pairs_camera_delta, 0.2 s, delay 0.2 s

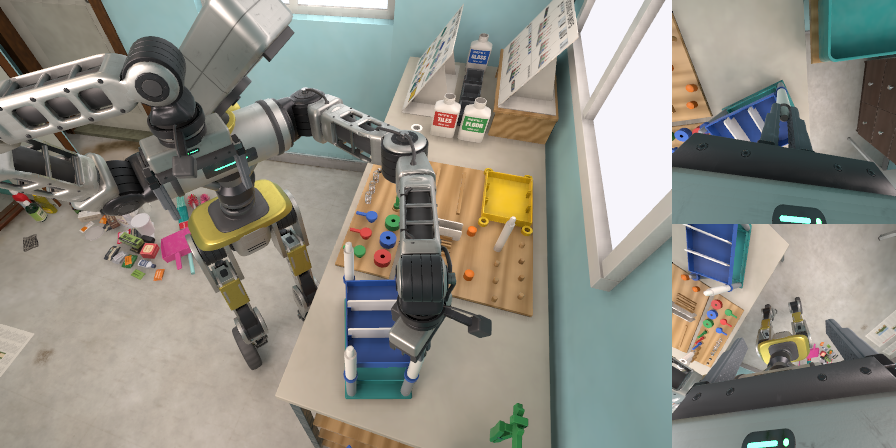R -199 -46 594, 4 62 78, -85 43 -30, 110. L 147 216 645, 16 69 71, -62 63 -47, 12. Base. Camera 929, -4 -62 -78

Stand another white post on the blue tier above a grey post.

R: position x=+1 y=+2 z=-1 rotation rx=+0.1 ry=-0.1 rz=+0.0 | L: position x=+3 y=+18 z=+18 rotation rx=+0.2 ry=-0.2 rz=+0.2 grip=-12 | base forward=+0 left=+0 turn_left=+0.0
